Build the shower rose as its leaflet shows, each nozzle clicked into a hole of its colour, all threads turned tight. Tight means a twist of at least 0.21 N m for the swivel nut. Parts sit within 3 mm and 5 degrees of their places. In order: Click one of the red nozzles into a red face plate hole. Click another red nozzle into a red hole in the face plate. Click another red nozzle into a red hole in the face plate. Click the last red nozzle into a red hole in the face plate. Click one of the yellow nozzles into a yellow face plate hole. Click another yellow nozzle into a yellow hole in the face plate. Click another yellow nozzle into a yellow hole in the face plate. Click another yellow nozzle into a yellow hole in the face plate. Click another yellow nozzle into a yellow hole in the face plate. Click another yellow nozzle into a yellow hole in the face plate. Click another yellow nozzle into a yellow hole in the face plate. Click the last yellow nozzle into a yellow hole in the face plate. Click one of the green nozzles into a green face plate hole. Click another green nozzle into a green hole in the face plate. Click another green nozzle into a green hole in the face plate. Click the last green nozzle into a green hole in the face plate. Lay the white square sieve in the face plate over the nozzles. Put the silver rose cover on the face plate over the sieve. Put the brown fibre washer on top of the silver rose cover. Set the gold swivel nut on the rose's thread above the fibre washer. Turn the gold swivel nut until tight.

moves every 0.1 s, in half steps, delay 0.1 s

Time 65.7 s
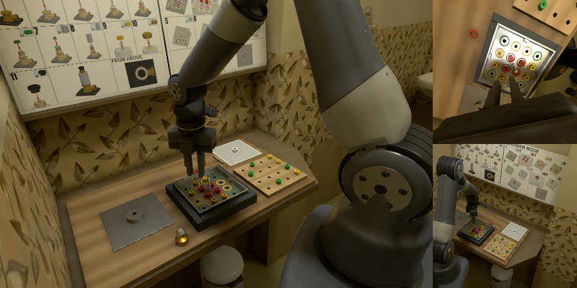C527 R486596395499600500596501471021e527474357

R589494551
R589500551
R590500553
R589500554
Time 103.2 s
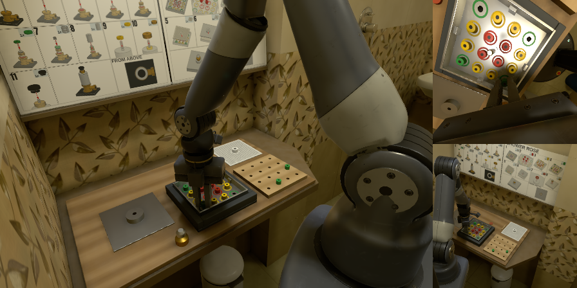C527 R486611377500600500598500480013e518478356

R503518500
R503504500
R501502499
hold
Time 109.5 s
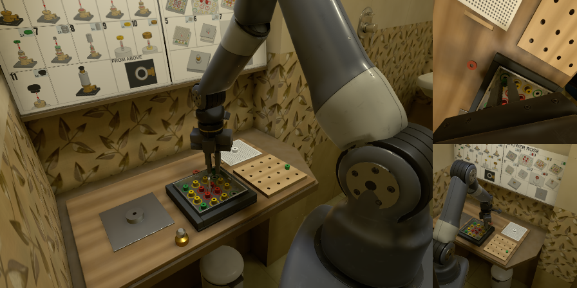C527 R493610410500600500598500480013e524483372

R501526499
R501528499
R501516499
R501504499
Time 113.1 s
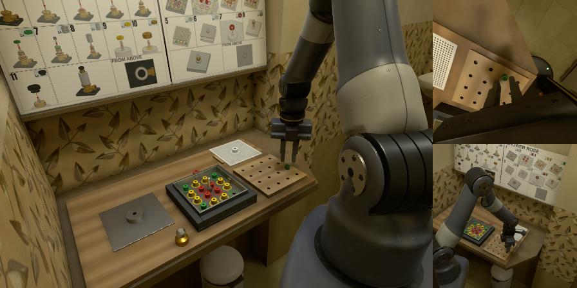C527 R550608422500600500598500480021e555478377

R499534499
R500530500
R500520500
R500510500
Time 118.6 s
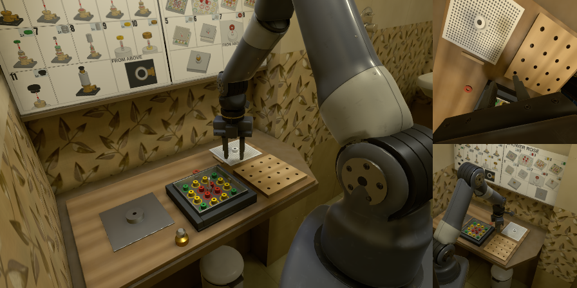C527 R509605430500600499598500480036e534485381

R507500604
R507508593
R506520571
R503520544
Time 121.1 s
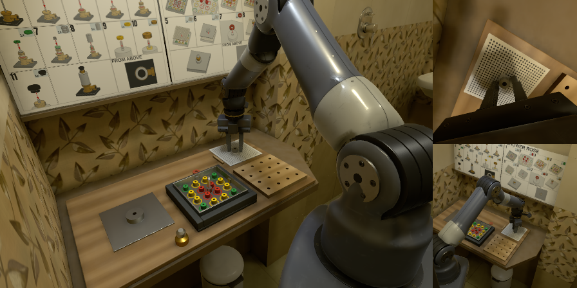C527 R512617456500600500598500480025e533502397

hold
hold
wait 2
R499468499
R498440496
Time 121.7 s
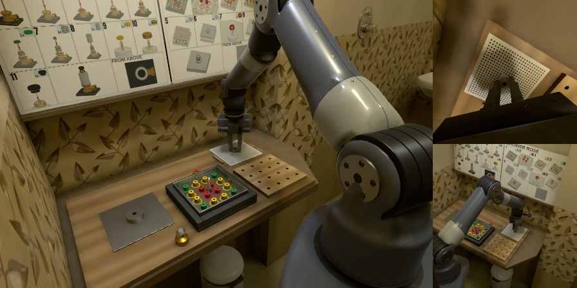C527 R512616456500600500598500480021e534501396

R493424478
R487426455
R479442434500498500500
R474464416
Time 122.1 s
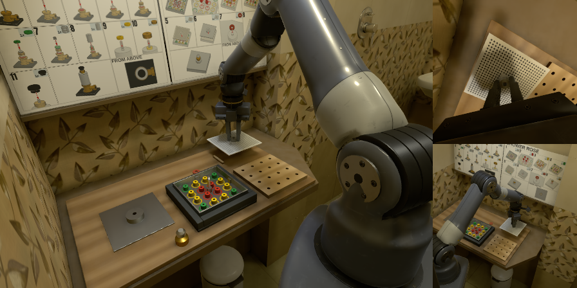C527 R509601450500600500598500480021e534489386

R471482408
R469490407
R469496407
R471498408499498501500
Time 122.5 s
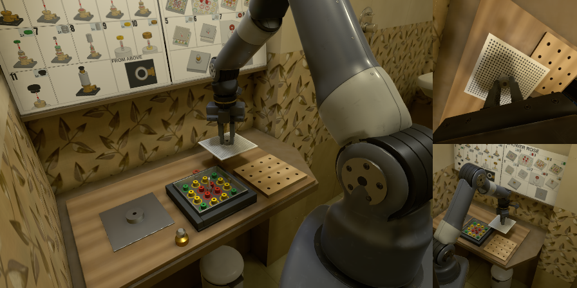C527 R502597430500600500598500481021e532481374

R471498408
R470498405
R469498407
R471498408500498500500
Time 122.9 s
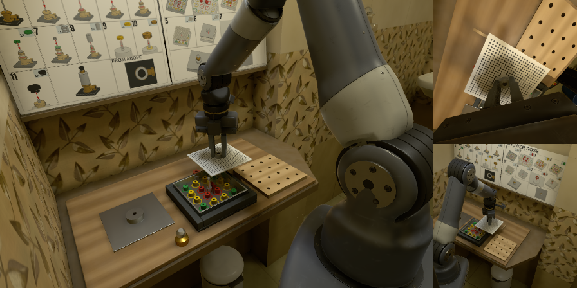C527 R495597409500600500598500482021e530475363

R475498423
R482500440
R490500466
hold
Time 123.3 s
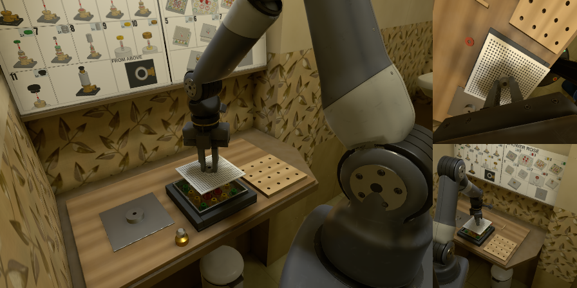C527 R490597394500600500598500483021e528473356

hold
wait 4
R501500501
hold
hold
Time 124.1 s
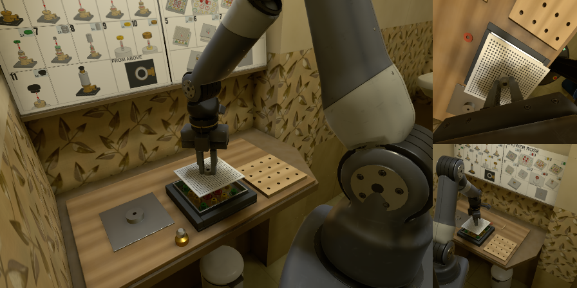C527 R490597394500600500598500483021e528473357

hold
R500502500
R500508500
R501514499
R503516500
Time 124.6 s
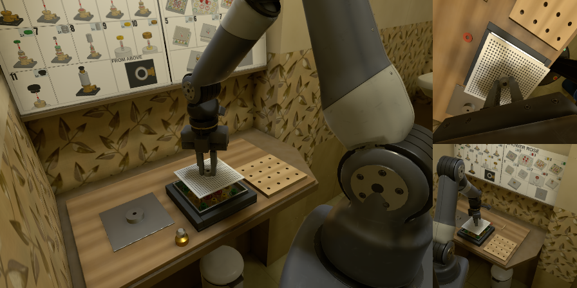C527 R490599394500600500598500483021e527474358

R503518500
R501520499
R500514500
hold
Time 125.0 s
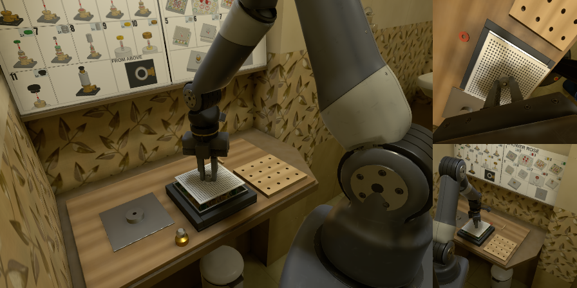C527 R490603394500600500598500483021e525476360

hold
hold
R501508499
R501516499
R500518500
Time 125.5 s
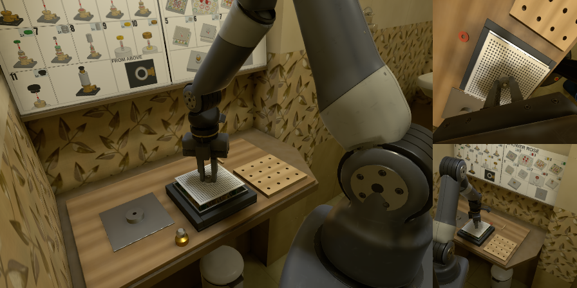C527 R490604394500600500598500483021e524477361

R501516501
R501512501
R501508499
R501504499
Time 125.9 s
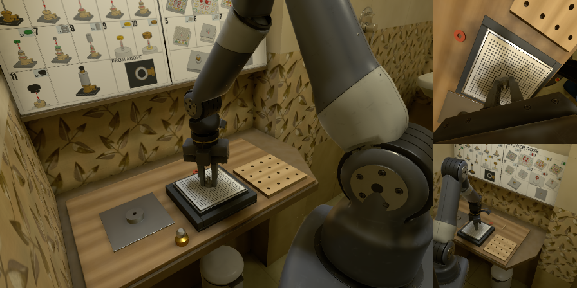C527 R490608394500600500598500483021e522478362

hold
hold
R501500499500500500510
R501500499500500500508
hold
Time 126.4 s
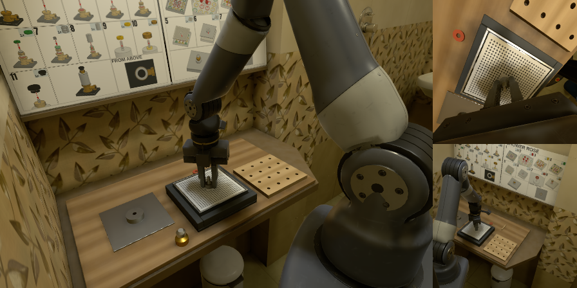C527 R490608394500600500598500482029e522478362

R501500501
R501478501
R501438501
R478434491500496500529
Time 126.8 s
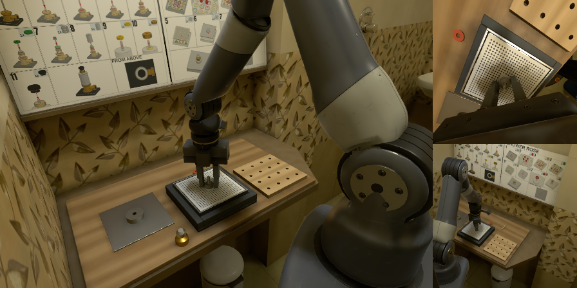C527 R490605394500600500598500483029e526475359

R437470474500486500500
R408502464500480500500
R399510462500478500500
R399510462500478500500
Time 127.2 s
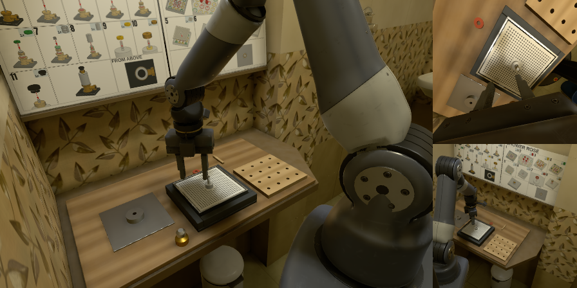C527 R475599388500600500600500493057e518477355

R402510462499478501500
R404512463499478501500
R404514463499478501500
R418524468499480501500
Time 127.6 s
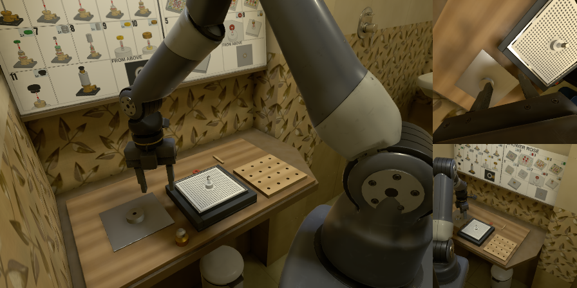C527 R453602380501600500599499510058e505485353

R448536480500484500500
R478532491500490500500
R494516497
R500502500500500503500
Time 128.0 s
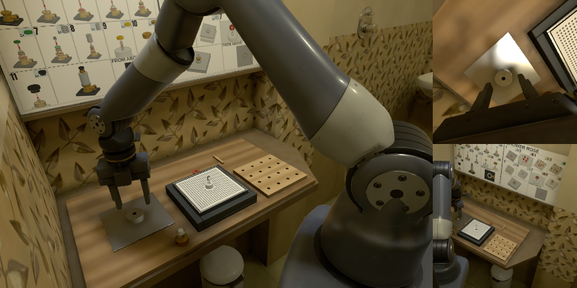C527 R443608376501600500598499520058e498491353

hold
hold
R503514497500500500494
R501530493
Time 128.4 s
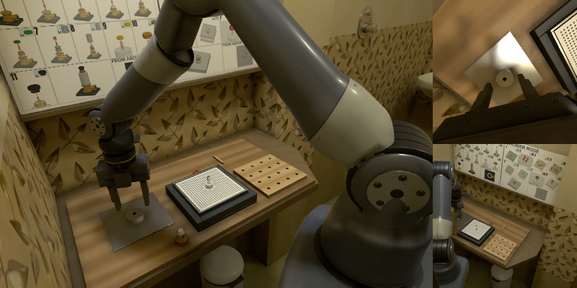C527 R443608376500600500598500520058e498491353

R500536494
R501534499
R503522500
hold
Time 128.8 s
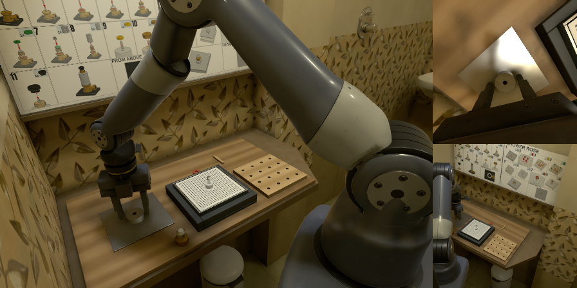C527 R442616375500600500598500520052e495495354

hold
R503498500500500500460
R501498501500500500460
R501498501500500500460
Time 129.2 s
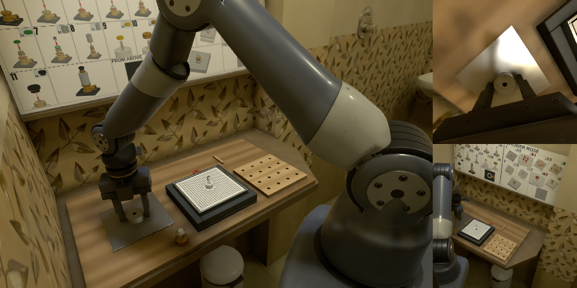C527 R442616375500600500598500520042e495495354

R503498500500500500490
R503498500500500500490
R503498500500500500490
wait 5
R500456500
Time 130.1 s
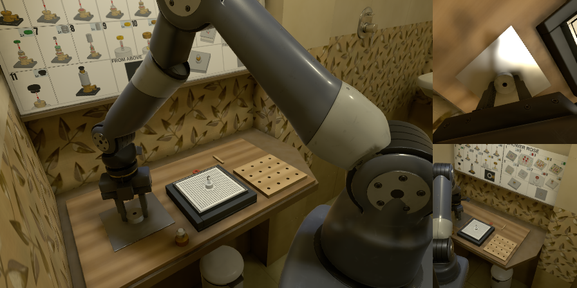C527 R443616375500600500598500520041e495495354

R506414503
R530404511
R558424523
R582454532
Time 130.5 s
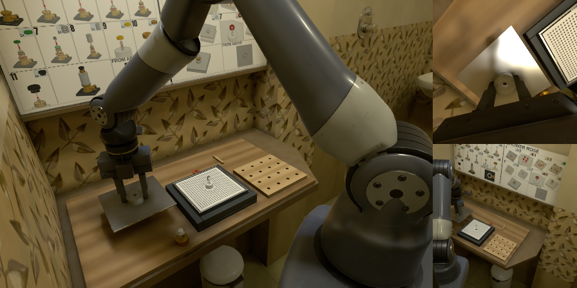C527 R449599378500600500598500520041e506484352

R596478537
R602492539
R602498539500500500500
R602498539
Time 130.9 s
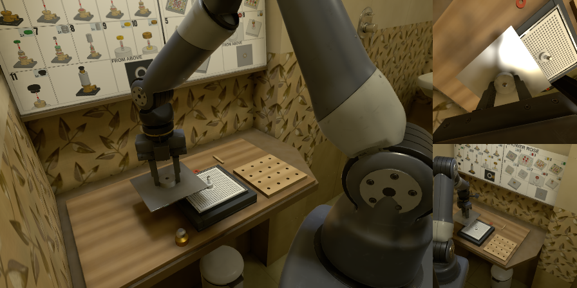C527 R470597386500600500598500520041e518477354

R598498538
R584498533
R565498524
R536498514
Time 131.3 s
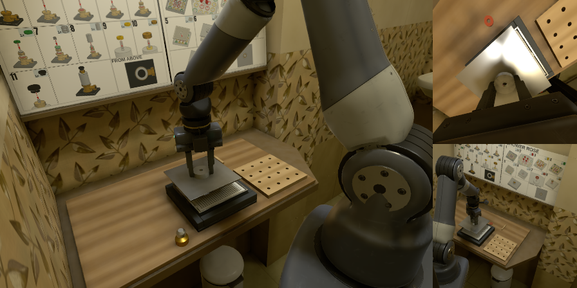C527 R488597393500600500598500520041e528473356

hold
hold
hold
R501514499
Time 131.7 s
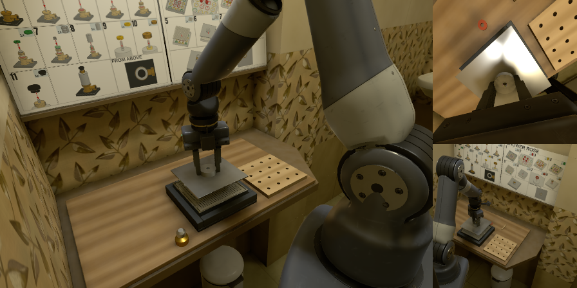C527 R490597394500600500598500520041e528473356

R501530499
R501530499
R501520499
R500510500
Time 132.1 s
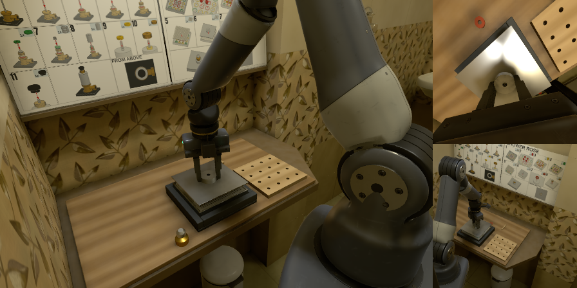C527 R490603394500600500598500520041e525476360

hold
hold
hold
R503506500
R503516500
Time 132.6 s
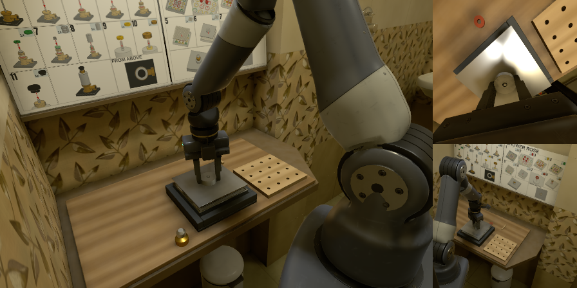C527 R490604394500600500598500520041e525476360

R503516500
R501508499
R500502500
hold
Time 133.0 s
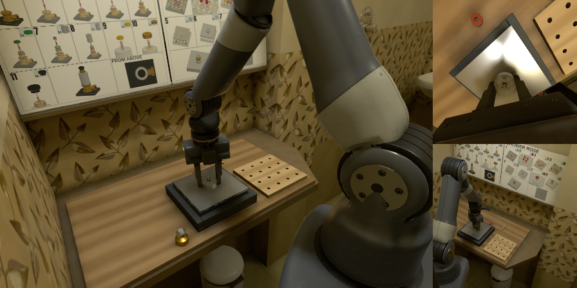C527 R490607394500600500598500520041e523477362

hold
hold
R501500499500500500511
hold
hold
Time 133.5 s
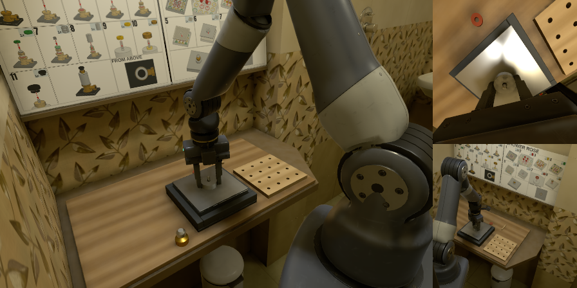C527 R490607394501600500598499520052e523478362

hold
R503480500
R501446501
R494446519500500500485
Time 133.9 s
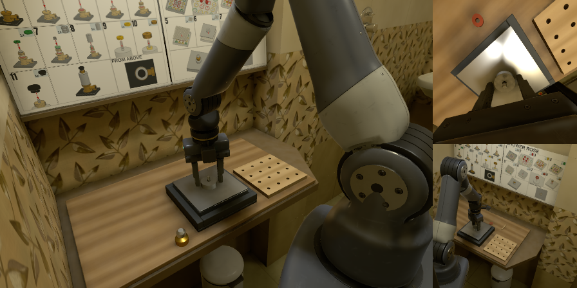C527 R490601394500600500598500520052e526475359

R481480553
R471510579
R468520588
R470522583
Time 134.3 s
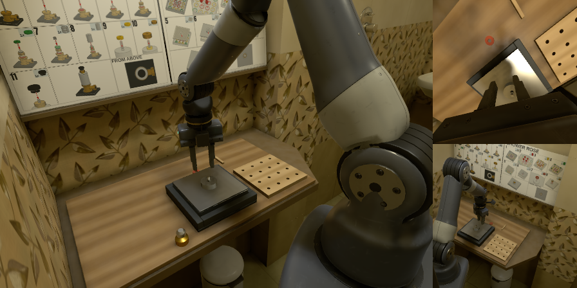C527 R484601409501600500598499520037e523480367

R471524582
R475526572
R481530556
R489524533
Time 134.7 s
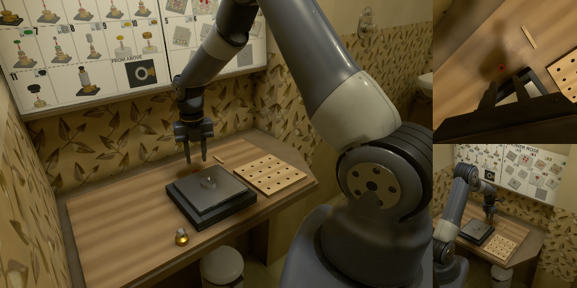C527 R479607424501600499598499520037e518490377

hold
hold
R501498499
hold
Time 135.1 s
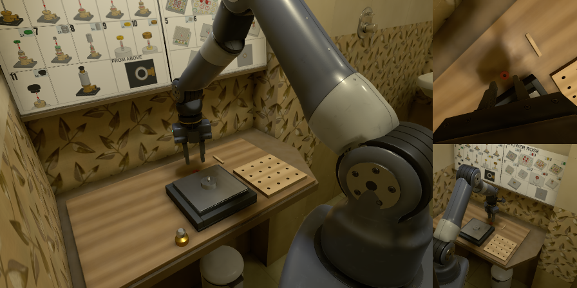C527 R478608426501600500598499520037e517492379

R501512499500500500496
R501532499
R501542499
R501536499
